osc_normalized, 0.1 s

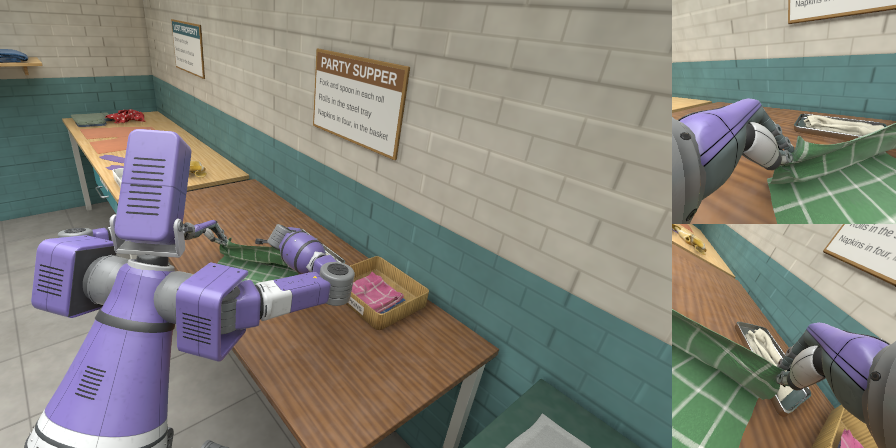R 650 -155 130, 36 -1 -93, 93 9 36, 0, tips 13 41 124, 22 51 126, 4 49 125, -13 47 121. L 672 132 93, 27 -64 -72, -93 1 -36, 0, tips 14 -37 124, 21 -46 124, 3 -47 125, -12 -47 121. Base. Camera -585 -604 937, 86 20 -46, 26 -96 7

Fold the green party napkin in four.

[-0.052, -0.001, -0.044, 0.000, -0.025, 0.000, 1.00, 0.000, 0.000, 0.000, 0.000, 0.000, 0.000, 0.000, 0.000, 0.000, 0.000, 0.000, 0.000, -0.036, -0.001, -0.029, 0.015, -0.025, 0.008, 1.00, 0.000, 0.000, 0.000, 0.000, 0.000, 0.000, 0.000, 0.000, 0.000, 0.000, 0.000, 0.000, 0.000, 0.000, 0.000]
